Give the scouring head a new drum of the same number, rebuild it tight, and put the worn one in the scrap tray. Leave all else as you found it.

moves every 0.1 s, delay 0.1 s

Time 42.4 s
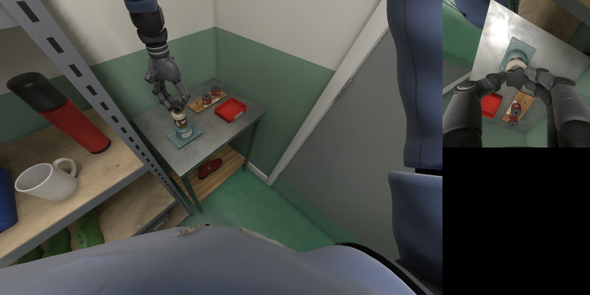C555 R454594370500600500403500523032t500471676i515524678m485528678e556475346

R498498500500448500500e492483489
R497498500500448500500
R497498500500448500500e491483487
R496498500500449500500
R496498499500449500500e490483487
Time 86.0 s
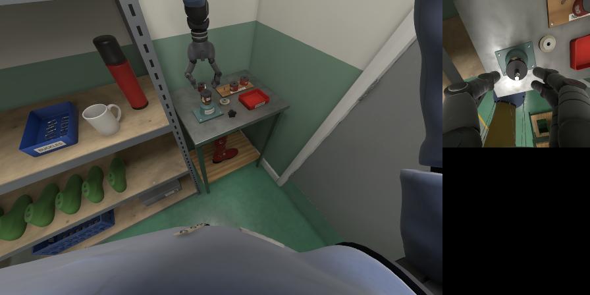C555 R479603411500600499598500518062t500457677i515541678m485542678e561476347

R499524498t500505500m500495500
R499512498t500505500i500495500m500495500
Rt500505500i500495500m500495500
Rt500505500m500495500
Rt500505500i500496500m500495500
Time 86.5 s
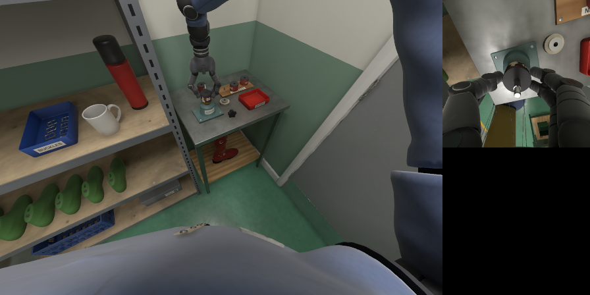C555 R479612411500600500598500518048t500464677i515534678m485535678e561480349

Rt500501500i500496500m500499500
Ri500495500
Rt500507498i500496499m500495499
Rt500514496i500492498m500489497
Rt500520494i500488496m500485496
hold
R499497499i500487497
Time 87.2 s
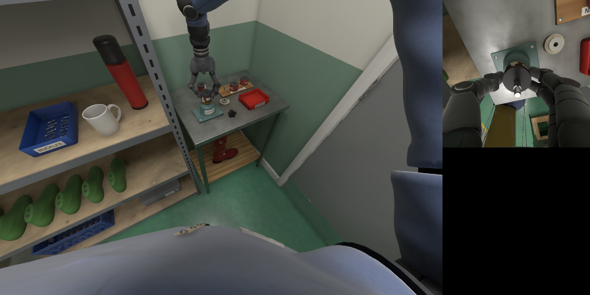C555 R479612411500600500598500518042t500468676i515532678m485533678e561480349

R499487499m500485496
R499475499
R499466499
R499461499e497480488
R499461500e496480487
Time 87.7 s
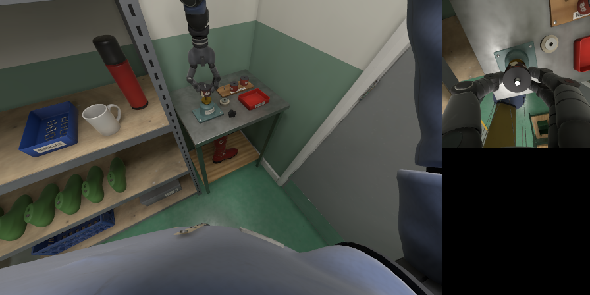C555 R479599411500600500598500518042t500468676i515532678m485533678e561473345

R500464500
R506473502500499500500
R514481506500497500500
R528492511500496500500
R540499515500495500500
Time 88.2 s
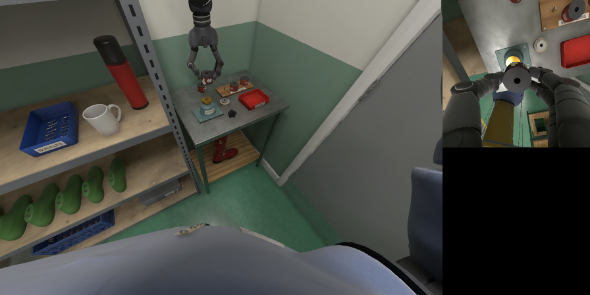C555 R485587414500600500598500522042t500468676i515532678m485533678e565466340

R547506517500494500500
R549510517500494499500
R548513517500494499500
R547514517500494500500e529517508
R545516517500494500500e535527513
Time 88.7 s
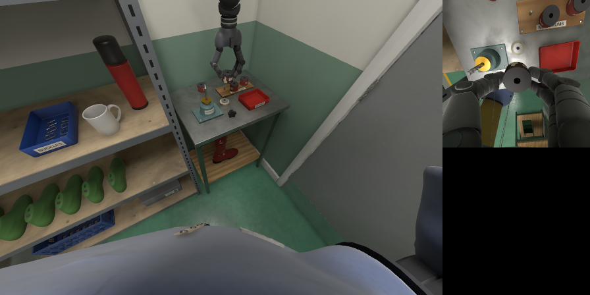C555 R511593423499600500595501532042t500468676i515532678m485533678e579469341

R546519517500494499500e534530513
R545521517501494499500
R543523515501494499500
R542525514500494499500
R540528514500494500500e520526509
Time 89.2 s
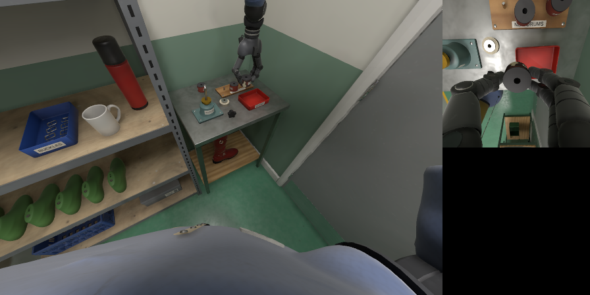C555 R534606432500600500591500543042t500468676i515532678m485533678e592480345

R533531513501494500500e522533511
R527533510501495499500e517531511
R516528505500496499500e507523510
R507520502500497500500e502515507
R501512500
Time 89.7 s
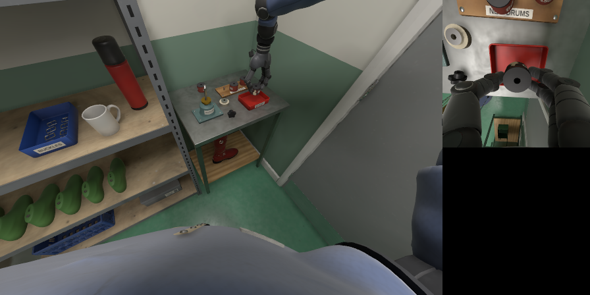C555 R546622437499600499586501550042t500468676i515532678m485533678e599492348

R500505499
R499501499
hold
hold
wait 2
R498507499
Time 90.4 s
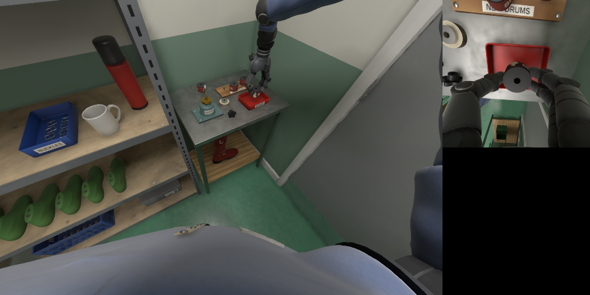C555 R547623437499600500586501550042t500468676i515532678m485533678e600493349

R498516500
R498521500
R498520501
R498516500
R499511499
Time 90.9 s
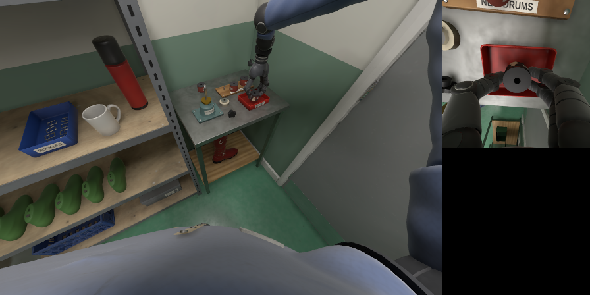C555 R546632438499600499586501550042t500468676i515532678m485533678e599499352

R499504499501499500500
hold
hold
hold
R499500499500501500500t500509498i500493499m500493499
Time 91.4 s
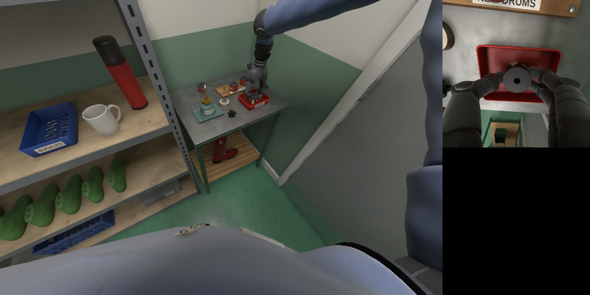C555 R546635438500600500586500551042t500468676i515531678m485533678e599500352

R499499499t500501500i500499500m500499500
Rt500498500i500502500m500501500
R499499499500501500500t500497500i500503500m500503500
R499498499t500497500i500504500m500504500
R499495499500502500500t500492500i500509500m500508500
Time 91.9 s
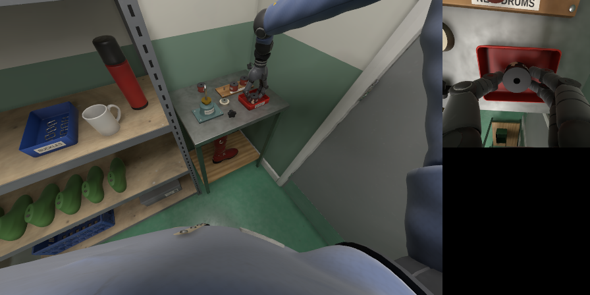C555 R546635438500600500587500550048t500464676i515534678m485536678e600500352

R499486499t500489500i500511500m500510500
R498476500m500508500
R495471503500506499500
R490472507500512499500
R484478513500516500500
